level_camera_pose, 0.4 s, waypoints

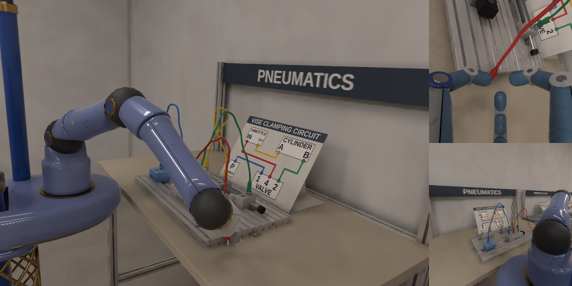R 49 383 740, 16 53 83, 98 -22 -5, 27, tips 0 -21 132, 19 11 133, -18 10 133. Base. Camera 461, 1 23 97, 100 -6 0
R512596435516553583598478495027t500500500i500500500m500500500 B500500500

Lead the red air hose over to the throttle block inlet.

R516605449522557579597477490027t500499500i501500499
